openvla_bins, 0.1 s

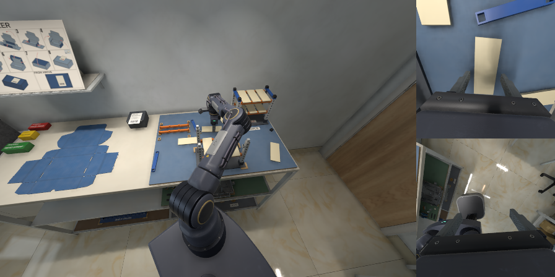R 512 263 206, 0 66 75, 61 60 -52, 110. L 37 -83 980, 0 66 75, -3 -75 66, 70. Base. Head 53 49. Camera 726, 0 -66 -75

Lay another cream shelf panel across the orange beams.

128 128 128 128 128 128 255 128 131 131 128 128 128 100 128 128 128 128 128
